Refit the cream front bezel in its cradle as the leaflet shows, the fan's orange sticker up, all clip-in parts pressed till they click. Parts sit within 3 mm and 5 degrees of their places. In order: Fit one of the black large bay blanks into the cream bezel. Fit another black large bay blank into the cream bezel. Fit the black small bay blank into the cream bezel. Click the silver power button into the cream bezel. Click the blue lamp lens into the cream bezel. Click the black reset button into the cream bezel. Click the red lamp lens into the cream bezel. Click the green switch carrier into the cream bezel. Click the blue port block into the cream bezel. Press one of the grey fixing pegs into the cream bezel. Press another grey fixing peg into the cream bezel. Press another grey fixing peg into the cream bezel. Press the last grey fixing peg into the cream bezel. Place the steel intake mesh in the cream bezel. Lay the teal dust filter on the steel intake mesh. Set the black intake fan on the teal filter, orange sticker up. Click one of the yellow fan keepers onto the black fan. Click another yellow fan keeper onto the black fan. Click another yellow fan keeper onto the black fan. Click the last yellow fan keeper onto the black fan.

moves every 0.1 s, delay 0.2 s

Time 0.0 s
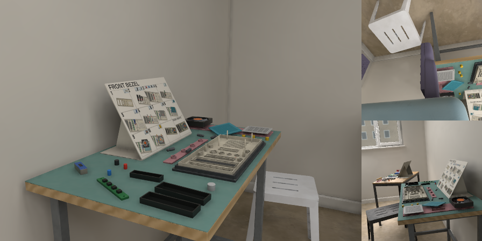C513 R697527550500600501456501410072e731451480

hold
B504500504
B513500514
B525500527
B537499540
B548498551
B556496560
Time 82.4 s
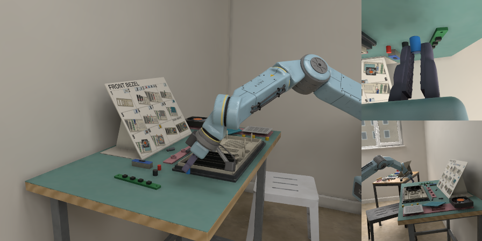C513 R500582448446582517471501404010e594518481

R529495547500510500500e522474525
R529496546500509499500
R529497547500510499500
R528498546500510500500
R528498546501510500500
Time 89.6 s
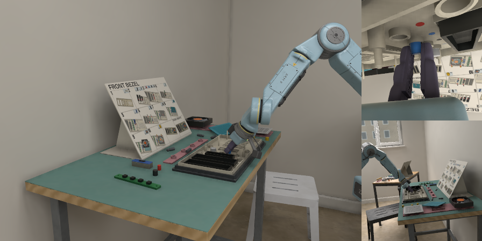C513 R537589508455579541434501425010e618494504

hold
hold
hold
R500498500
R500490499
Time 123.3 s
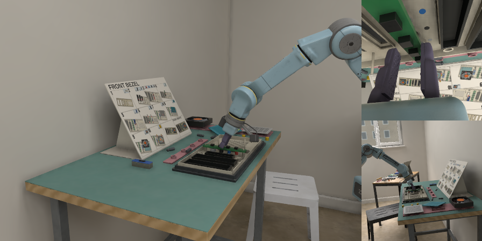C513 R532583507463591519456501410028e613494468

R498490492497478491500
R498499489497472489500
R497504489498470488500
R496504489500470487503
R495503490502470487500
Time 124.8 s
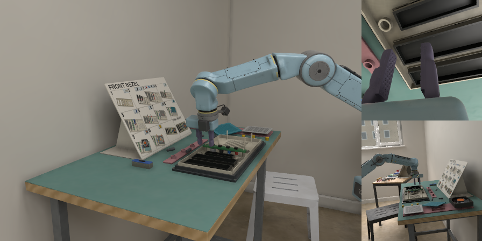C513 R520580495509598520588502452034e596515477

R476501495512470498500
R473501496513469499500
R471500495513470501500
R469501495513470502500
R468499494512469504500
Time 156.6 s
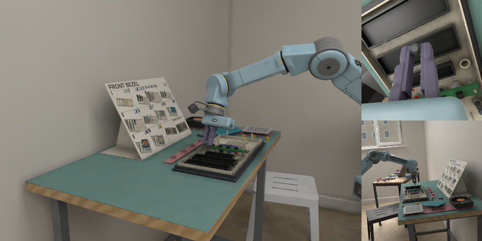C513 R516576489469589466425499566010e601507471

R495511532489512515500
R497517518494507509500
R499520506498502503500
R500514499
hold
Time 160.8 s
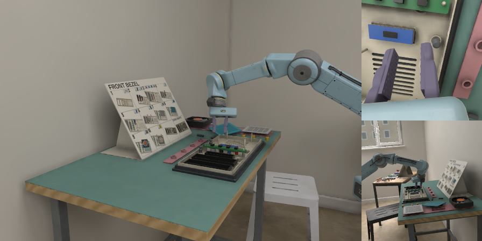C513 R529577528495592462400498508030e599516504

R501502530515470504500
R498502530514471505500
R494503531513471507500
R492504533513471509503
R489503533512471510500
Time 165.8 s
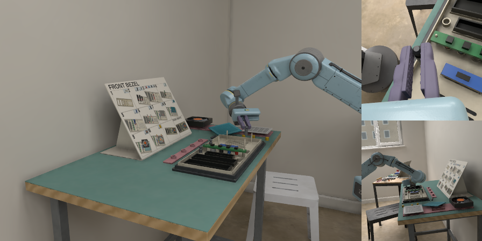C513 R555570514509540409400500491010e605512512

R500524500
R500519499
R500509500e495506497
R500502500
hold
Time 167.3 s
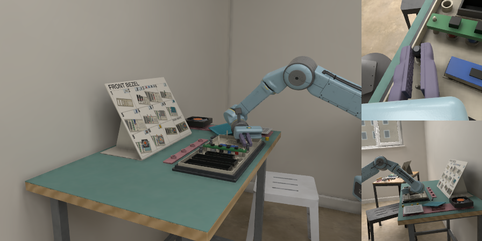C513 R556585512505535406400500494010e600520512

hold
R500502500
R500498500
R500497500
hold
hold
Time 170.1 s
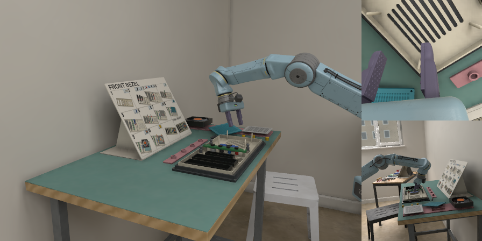C513 R544575552518596479423501436047e599522514

R480502521507494507500
R484502516505495506500
R485501516505495506500
R486505514505496505500
R490516510503498503500
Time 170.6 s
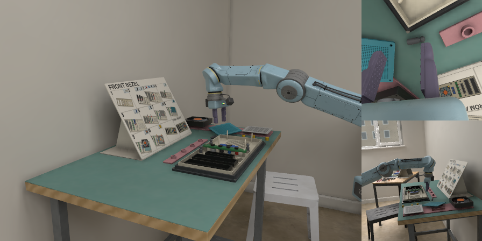C513 R533575564506600496432501427047e597533521

R495525506501499502500
R498525502
R499519499
R499511500
R500503500
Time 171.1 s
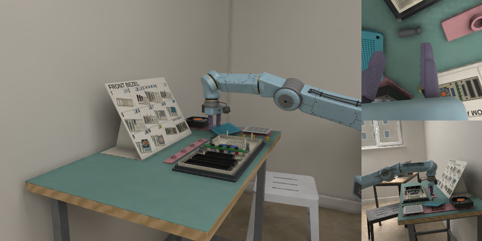C513 R529584569501600501435501424047e596540524

hold
hold
R499507500501501501500
R499514500501502501500
R499515499
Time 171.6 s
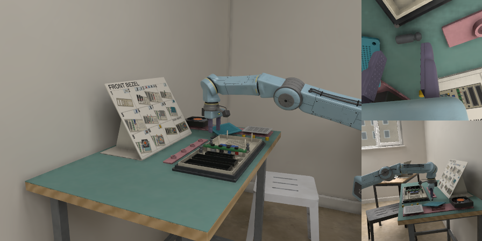C513 R529587569501600501435501424047e596539523

R500512500500501500493
R500509501
R501507502500500500460
R501504501500500500460
hold
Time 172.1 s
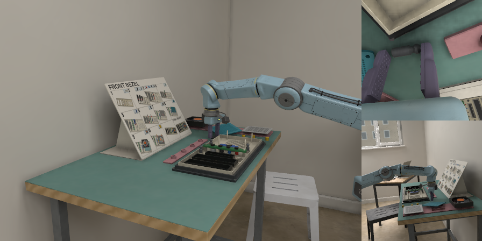C513 R528593569500600502434501425040e595539522

R500501500
R500499500
R500490500500498500500
R501482501500493500500
R502486503500482500500
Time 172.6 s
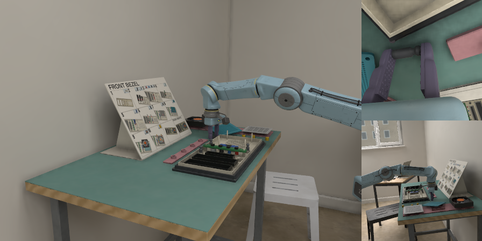C513 R529594569500600502434501425033e595539522

R503496505500472500500
R504500505500468500500
R504499505500467500500
R504500505501468500500
R503504504500472500500
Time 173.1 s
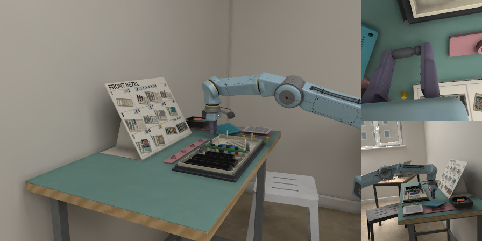C513 R530589571500600501466501406033e597537523

R502510503500482500500
R501517502e497503497
R500513500500499500500
hold
hold
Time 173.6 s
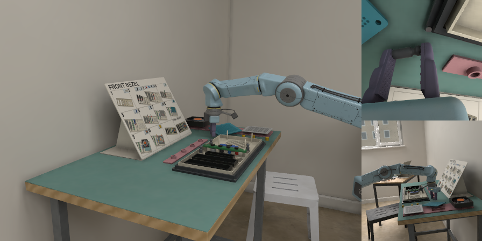C513 R531593573500600502506502400033e598537524

R500501500500500500510
R500501500500500500507
hold
hold
R500498500
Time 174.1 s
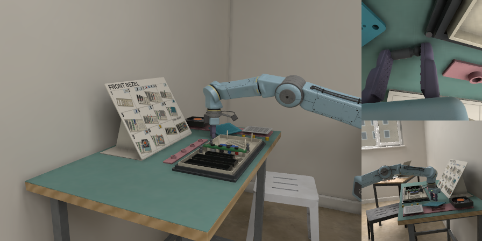C513 R531594573500600502507502400041e597537524

R500488499500501500500
R500479498500504501500
R498482499500515504497
R497491500501526507495
R496496501502532509500
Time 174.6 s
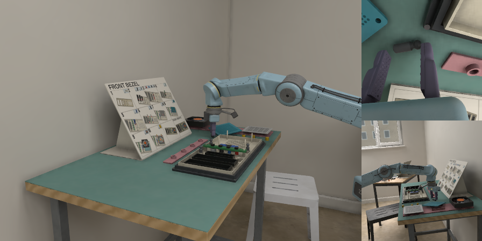C513 R531590572499600502504502400041e598535524

R496496501503533509500
R497496502503533508500
R497495502504533508496
R497494503506534507500
R497494502507534506500
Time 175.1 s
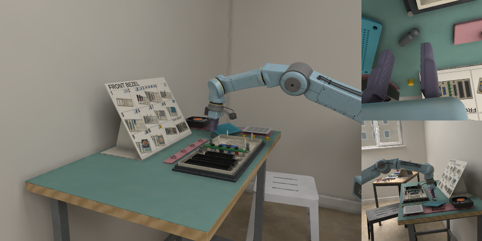C513 R529586573487599510449502414036e599525517

R498493502507532505500
R499493503507529504500
R499502503505521503500
R499510501503512502500
R500509501501505500500
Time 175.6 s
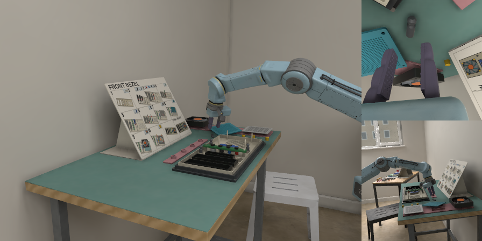C513 R528583574487594530409501459032e596523505

hold
R500500500500500500500
hold
R500501499
R500508499
R500516500
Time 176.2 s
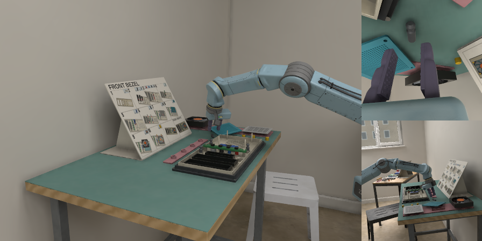C513 R528586575489593534405500469032e594525504

R501518500
R501514500500500500485
R502509500
R504505502500500500469
R504502501
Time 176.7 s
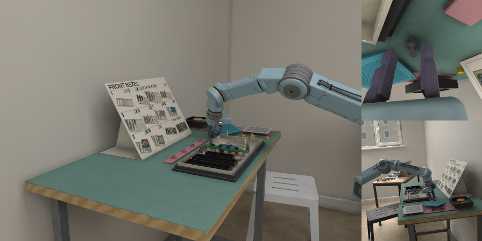C513 R528592575489593534405500469031e593527503

hold
R500500500
R500498500
R500490500
R500481499499499500500
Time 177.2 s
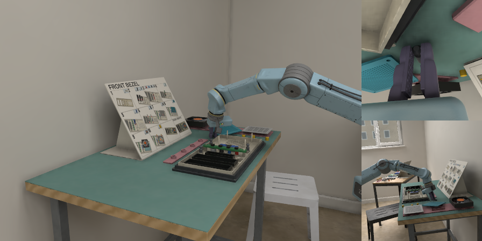C513 R529593575489593534405500469010e593527503

R501475494497494499500
R502475488495488497500
R504481479491480495500
R506488473489474493500
R507490469488471492500
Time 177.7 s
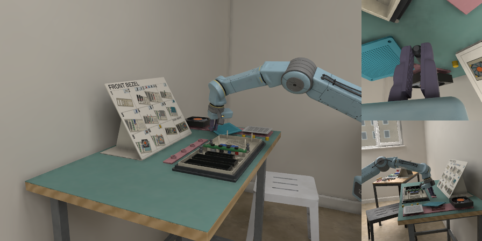C513 R530584572488595529408501460010e596521504

R507491468488470490500
R508492470490470488500
R509492469491470487500
R509492469492470486500
R509493471494470486500
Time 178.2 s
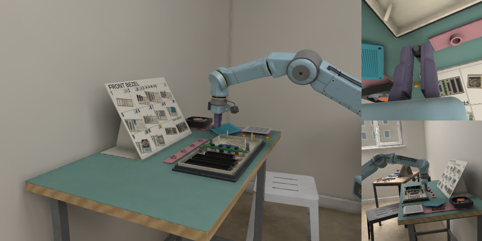C513 R534578554499600503446502416010e601515506

R509494471496470485500
R510493471498470484500
R509494472500470484500e492504477
R509495474501470485500e493501473
R509496474503470485500
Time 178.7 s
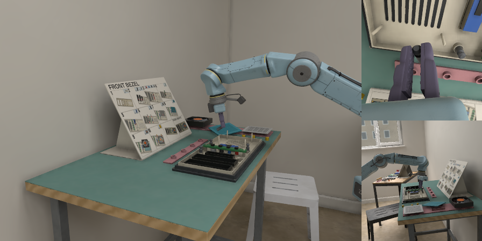C513 R539574540524597500495502400010e598516502

R508496474505470485500
R507497474506470486500
R507498475508471487500
R507498475510470488500
R505498476511470489500
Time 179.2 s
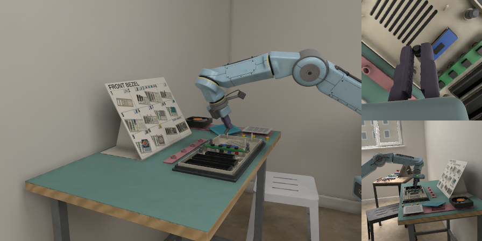C513 R543572524544585530555501416010e597512481

R504499476512470490500
R503500475512471492500
R503500474513471493500
R503500474514470495500
R502501474515470497500
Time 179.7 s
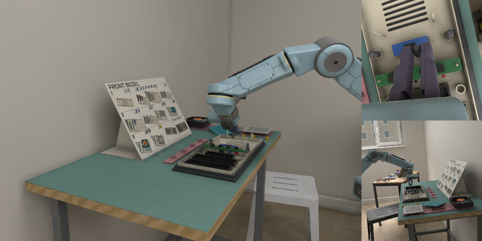C513 R545571512533568565589501454010e603506465

R502502474515470498500
R501502473515470500500
R501503473514472502500
R501511479510479502500
R501519486507486501500
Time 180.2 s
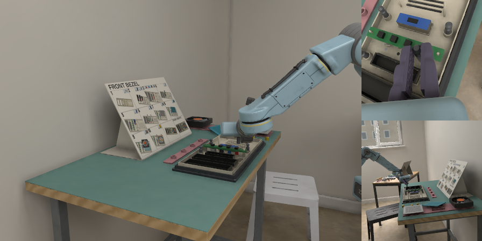C513 R546572498491544589600500510010e615498447

R500522494504493501500
R500520499
R500512501
R500504500
hold
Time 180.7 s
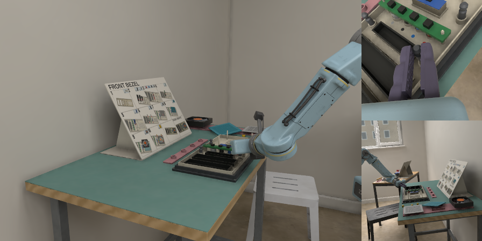C513 R546581491469533589595500533010e616502438

hold
R499501501499500499500
R498503501498500498500
R499506501498500498500
R500509500
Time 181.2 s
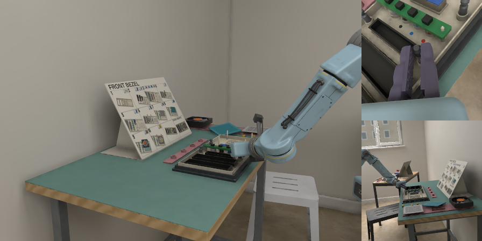C513 R546582491470534589595500532010e615503439

R500514500
R500512501
R500511500
hold
hold
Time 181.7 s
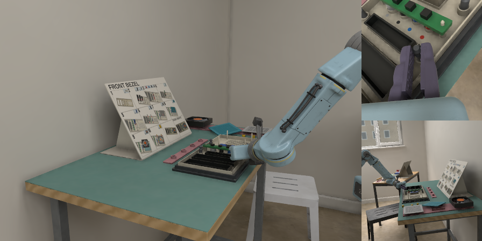C513 R546585491470534589595500532010e613505438

hold
R499505500
R499501500
R499500500
hold
hold
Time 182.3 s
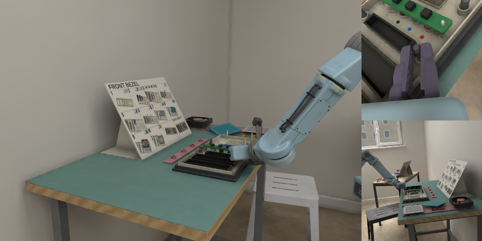C513 R546585491470535589595499532010e614504439

R500497500
R500495500
hold
hold
hold
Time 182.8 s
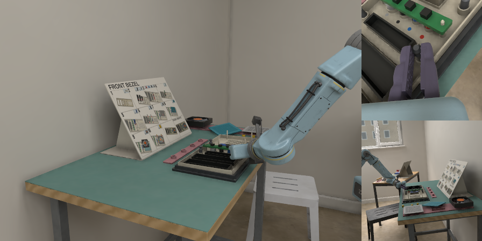C513 R546584491470536588595499533010e614503439

R499504500
R499508500
R499510499
R499512500
hold
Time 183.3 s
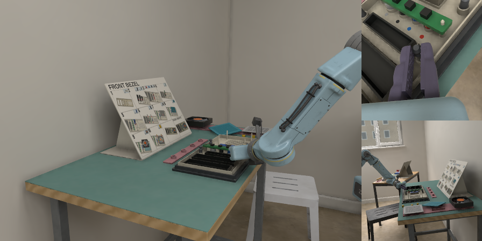C513 R546585491470535589595499532010e613504439

hold
R499512500
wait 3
R499508500
R499505500
R499502500
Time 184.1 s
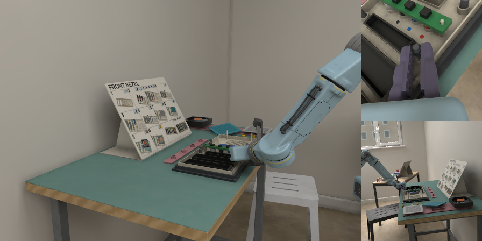C513 R546585491470534589595500532010e613505438

R500500500498500498510
R500499500499500499507
hold
hold
R499498500
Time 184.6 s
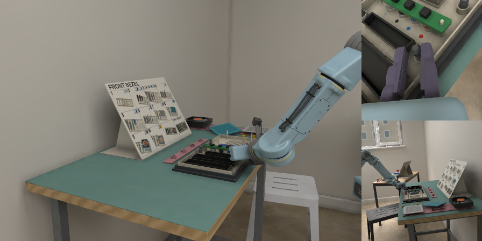C513 R546585491471535589595499532017e613504439

R500488501
R501478501
R501474500
R500477500
R500486500
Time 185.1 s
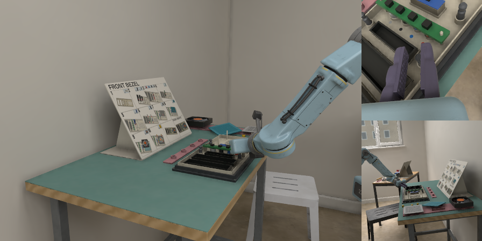C513 R546577491470536589595499532017e617499440

hold
R500500500
hold
B499501499
B498501492
B496502479
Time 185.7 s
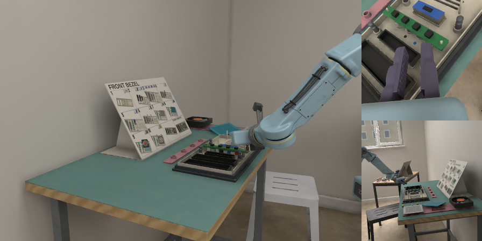C513 R546573491470536589595499532017e619497441

B494504463
B491504450
B488504439
B487505434
B486506430
